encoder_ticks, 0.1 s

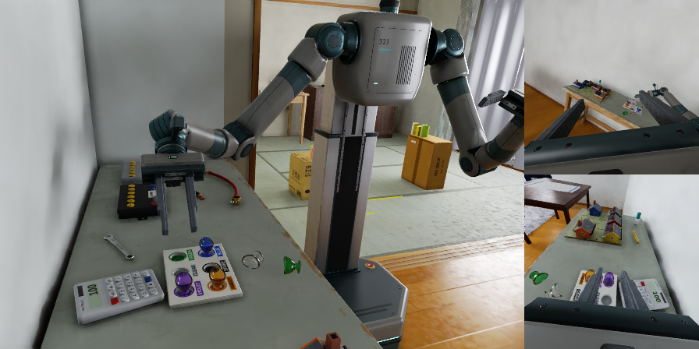R joints -1 40 45 84 65 -67 139, 535 -758 125, 82 -1 -57, -1 -100 0, 42. L joints 20 13 -11 124 -107 64 -4, 568 0 328, 38 -92 -7, -83 -37 43, 128. Torso joints 759. Camera 1162 -811 443, -90 31 -32, 31 95 4
2031,2500,2565,3009,2788,1281,3631,42,2277,2201,1922,3460,832,2780,2003,128,759

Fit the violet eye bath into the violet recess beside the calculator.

2004,2512,2592,3047,2805,1255,3656,42,2277,2201,1922,3459,832,2780,2004,128,759
